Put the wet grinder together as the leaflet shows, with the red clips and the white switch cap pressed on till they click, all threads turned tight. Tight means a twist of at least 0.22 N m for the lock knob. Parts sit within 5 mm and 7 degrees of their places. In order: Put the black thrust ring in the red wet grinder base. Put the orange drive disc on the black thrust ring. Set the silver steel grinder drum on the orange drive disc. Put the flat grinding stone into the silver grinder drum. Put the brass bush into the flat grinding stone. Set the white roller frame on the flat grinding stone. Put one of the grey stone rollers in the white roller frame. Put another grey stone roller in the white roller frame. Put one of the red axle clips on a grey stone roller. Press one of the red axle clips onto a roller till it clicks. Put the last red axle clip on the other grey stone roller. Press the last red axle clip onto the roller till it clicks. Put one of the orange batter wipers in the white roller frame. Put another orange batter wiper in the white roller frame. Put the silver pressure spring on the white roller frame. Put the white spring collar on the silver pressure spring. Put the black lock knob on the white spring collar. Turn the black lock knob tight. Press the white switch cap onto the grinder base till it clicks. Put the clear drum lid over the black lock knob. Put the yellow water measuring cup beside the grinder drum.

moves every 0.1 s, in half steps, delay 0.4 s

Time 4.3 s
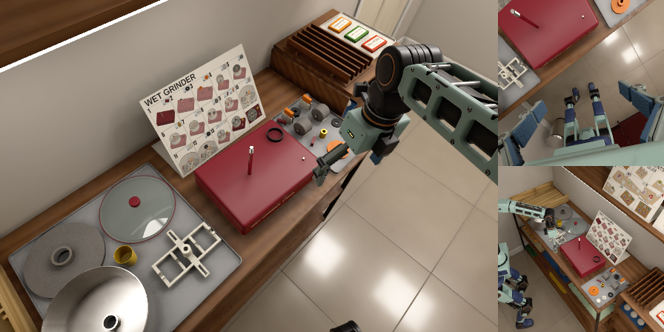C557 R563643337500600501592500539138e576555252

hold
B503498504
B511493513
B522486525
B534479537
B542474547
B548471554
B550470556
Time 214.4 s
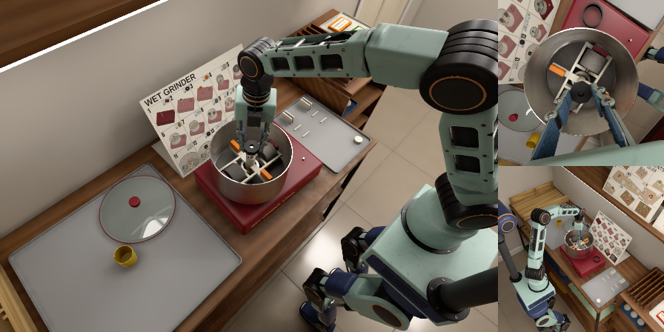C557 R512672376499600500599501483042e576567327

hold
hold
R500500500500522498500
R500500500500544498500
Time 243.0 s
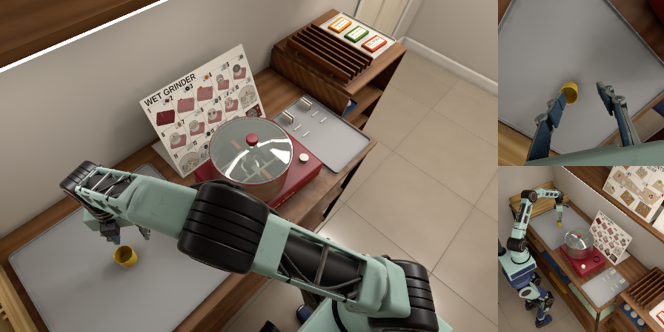C557 R430703317501600500598499518067e498593282

hold
hold
hold
hold
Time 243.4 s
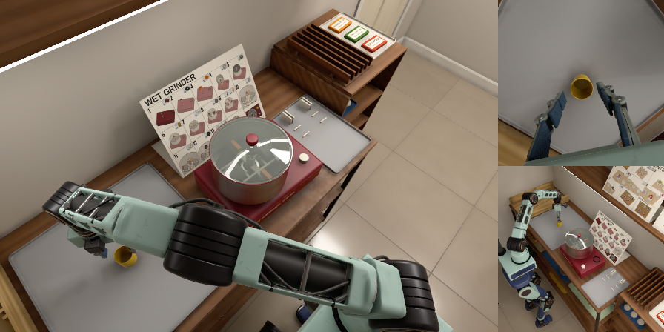C557 R422710312501600500598499518067e494601280

R500498502
hold
hold
hold
R502510498
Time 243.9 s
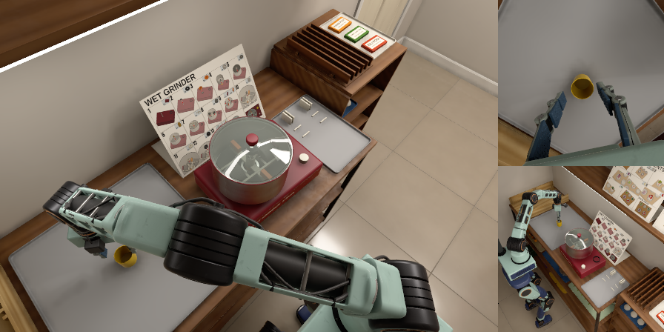C557 R422709312500600500598500518067e494601280

R504522499
R504534499
R502540500
R502536500
R500526500
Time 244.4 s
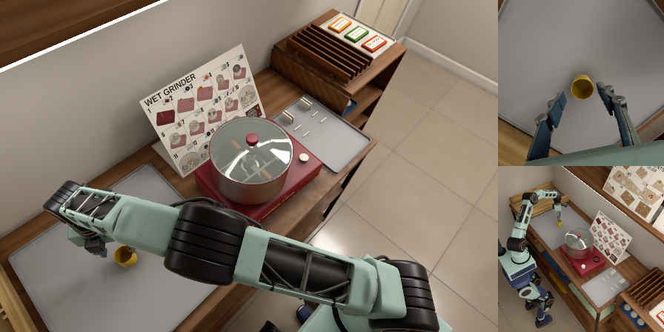C557 R422710312500600500598500518067e494601280

R500512498
R500504500
hold
hold
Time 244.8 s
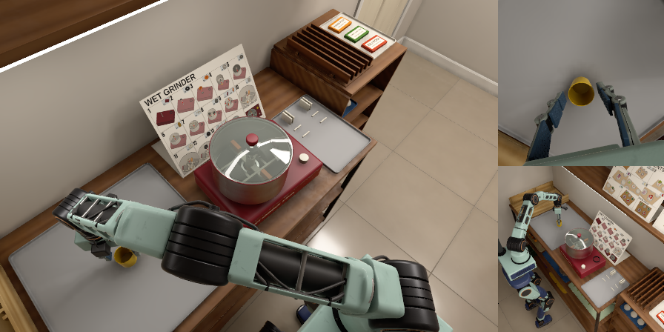C557 R423718312500600500598500518067e492604281

R500500500500500500472
hold
hold
hold
hold
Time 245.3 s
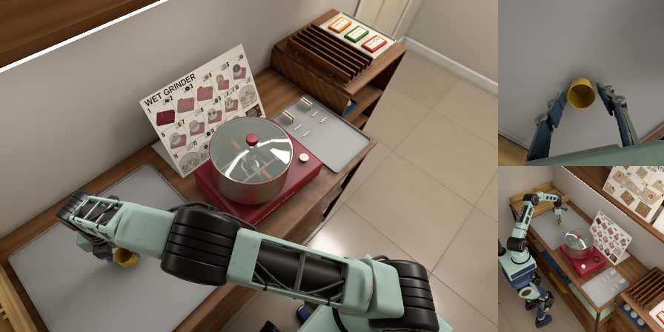C557 R423719312500600500598500518067e492605281

hold
hold
hold
R502484500
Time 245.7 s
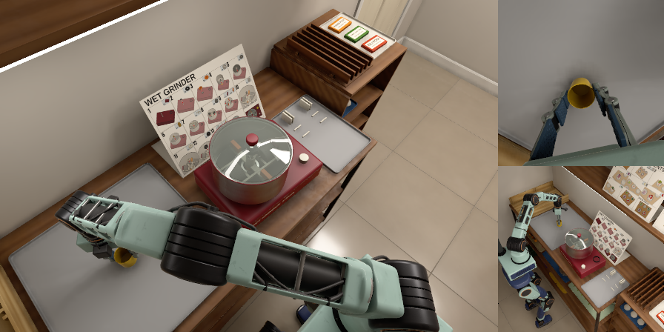C557 R423719312500600500598500518050e492605281

R505466505
R520442519
R537426536
R555418552
R568422562
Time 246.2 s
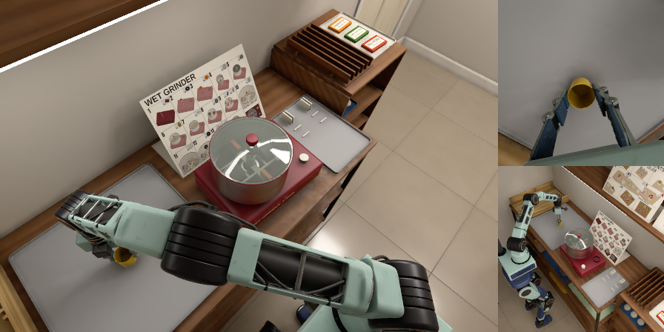C557 R423717312500600500598500518050e492604281

R571424567
R571426567
R571426567e546454515
R573424569
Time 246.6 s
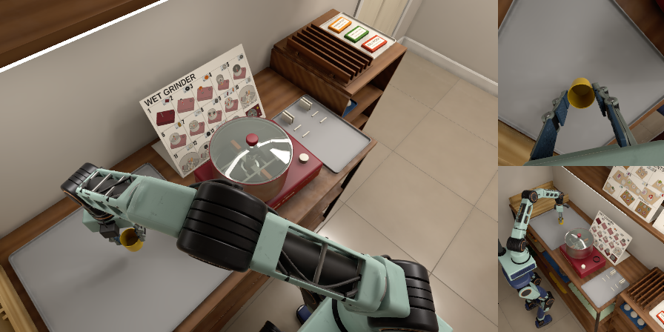C557 R432701321499600500598501518050e499592283

R571426567
R573424569
R573424569
R571426567
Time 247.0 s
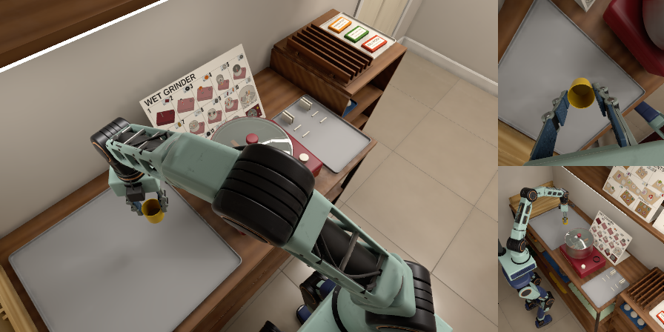C557 R448685335499600500598501518050e511579287

R571428569
R573430571
R577438573
R582446576
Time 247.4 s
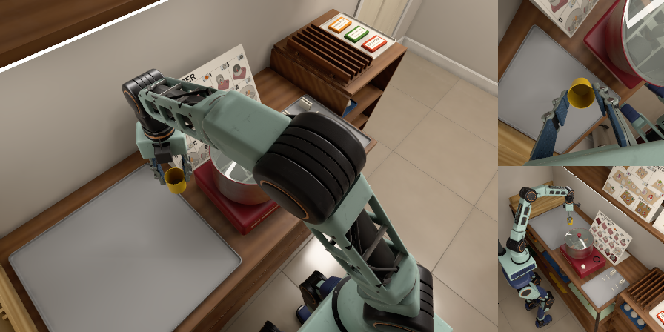C557 R464668350499600500598501518050e522571291

R586458581
R587470583
R587482583
R587490583500500500500
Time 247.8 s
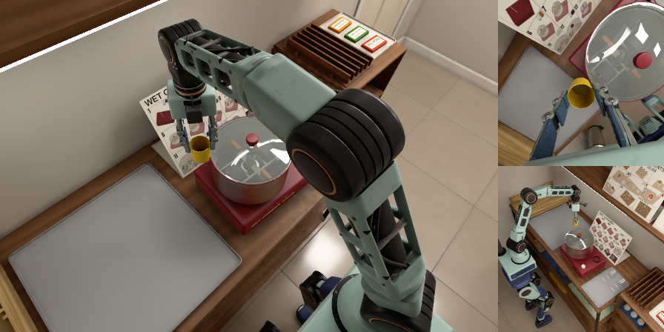C557 R481654366500600500598500518050e530567296

R591500585
R591514585e509524554
R589528583
R586538581
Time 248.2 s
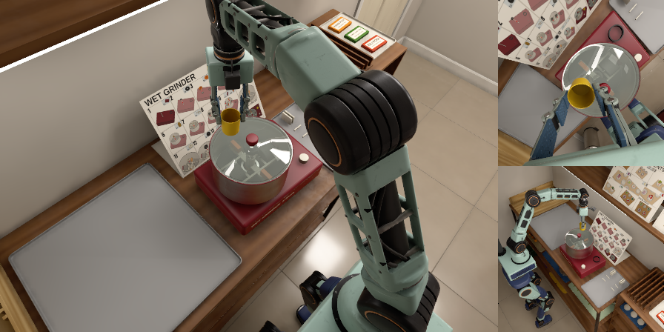C557 R500648383500600500598500518050e536567304

R579554574
R564572560
R545594543
R530610528
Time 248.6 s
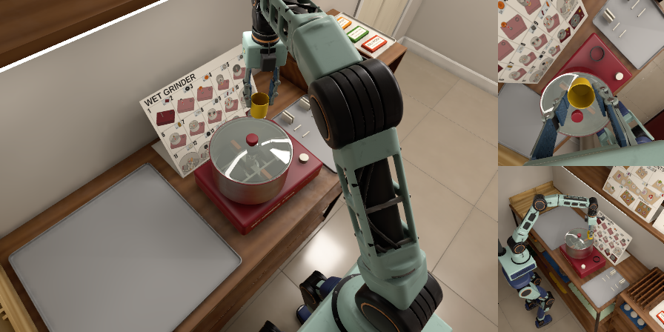C557 R519652401500600499598500518050e539572316

R520614519
R514604512
R509576507
R504548503
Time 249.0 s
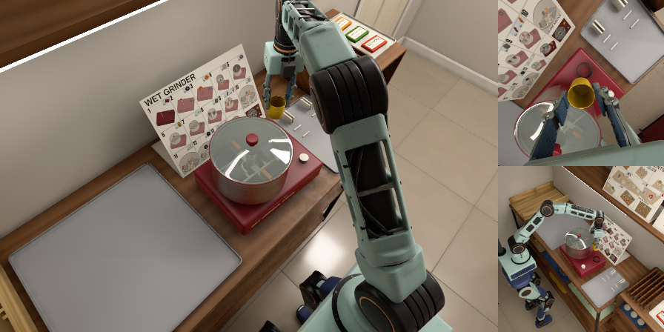C557 R532669413500600499598500518050e541580328

R498520500
R498506498
hold
hold
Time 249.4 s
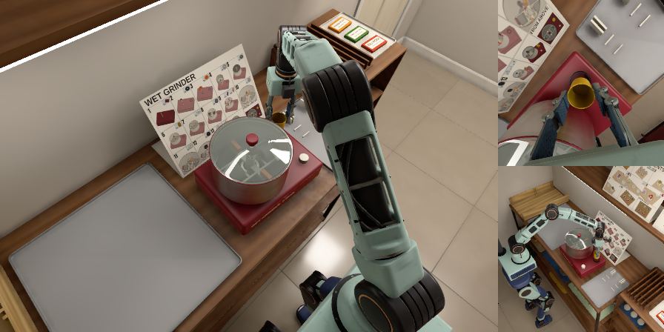C557 R535689416500600500598500518050e540587334

R500510500
R500518502
R500522502
R500518500
R500516500
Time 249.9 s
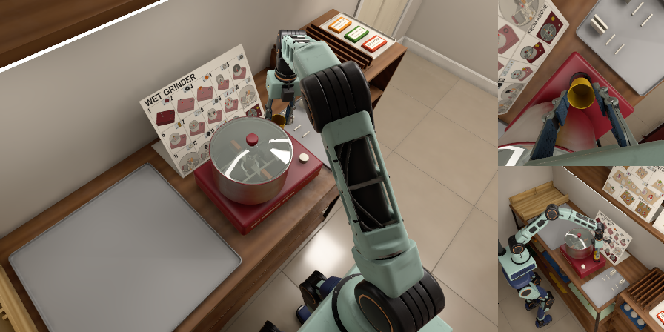C557 R535690416500600500598500518050e540588335

R500516500
R500516500
R500512500
R500506500
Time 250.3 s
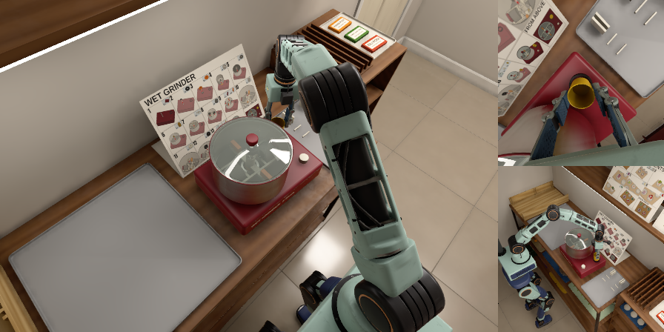C557 R535694416500600500598500518050e540589336

hold
hold
R500500500500500500513
hold
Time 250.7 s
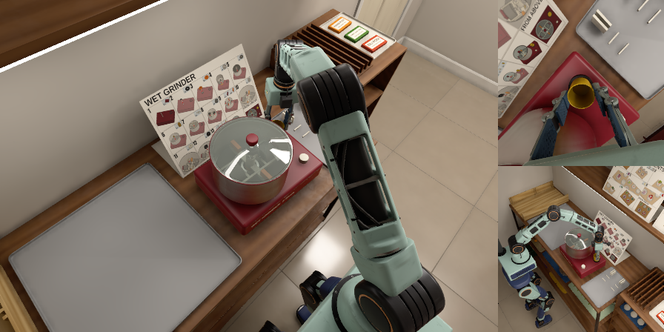C557 R535698416500600500598500518050e539591337

hold
hold
hold
hold
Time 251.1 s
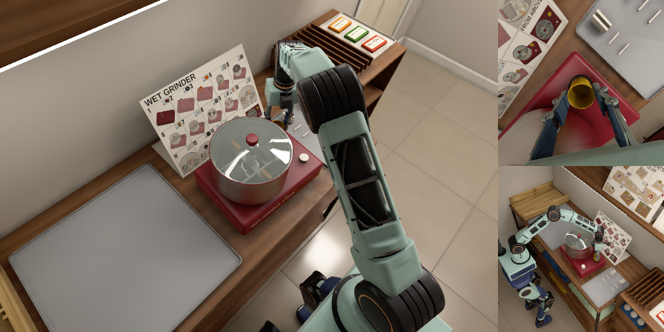C557 R535698416500600500598500518052e539591337

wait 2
R500484500e495496495
R500464500
R500430498
R507404495500502500512
R519388482
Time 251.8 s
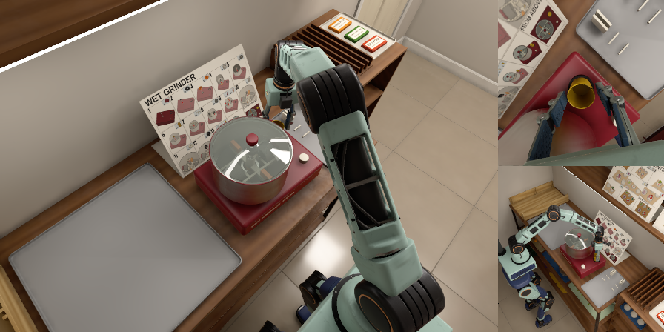C557 R535697416500600500598500518063e539591337

R533392466498500500531
R550418448
R564444434498500500525
R569468427
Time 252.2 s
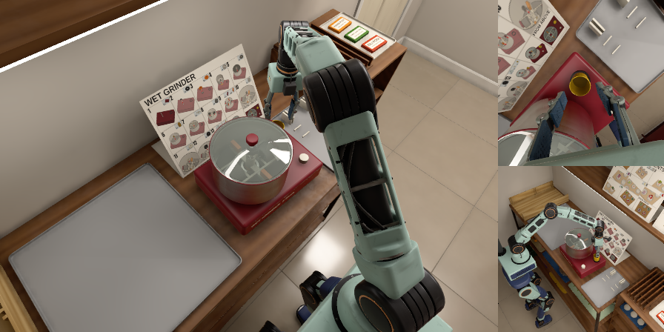C557 R536681415500600501599500517068e540585333

R569480429500500500500
R552488447
R533492464
R514498484
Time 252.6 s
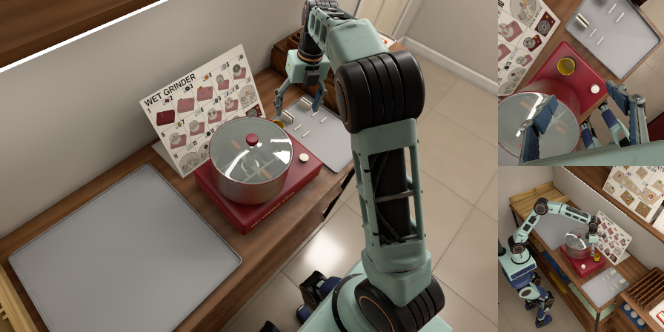C557 R547664403500600500599500517106e547572321

hold
hold
hold
hold
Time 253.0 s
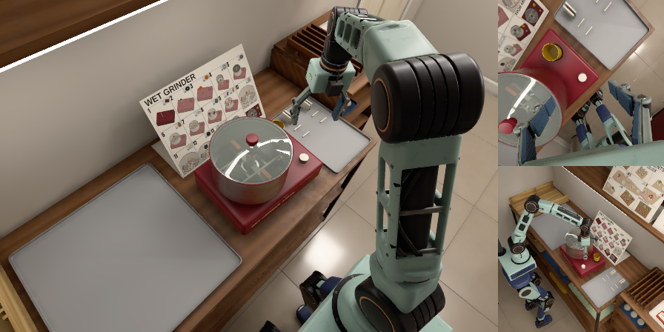C557 R557662393500600501599500517110e554563310

R502500500
hold
hold
hold
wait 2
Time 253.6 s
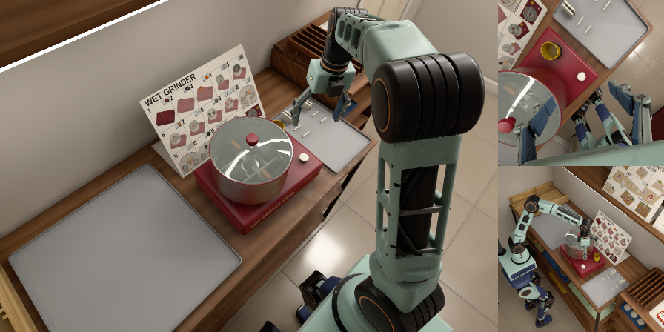C557 R557662393500600500599500517110e554563310

hold
hold
hold
hold
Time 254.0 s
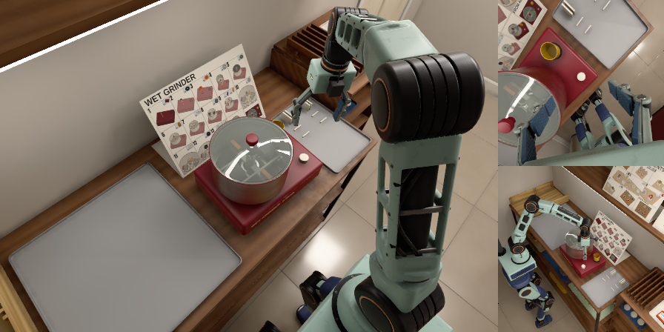C557 R557662393500600500599500517110e554563310

hold
hold
hold
hold
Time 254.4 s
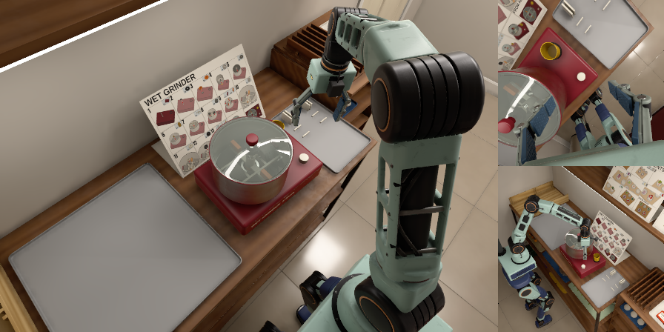C557 R557662393500600500599500517110e554563310

done
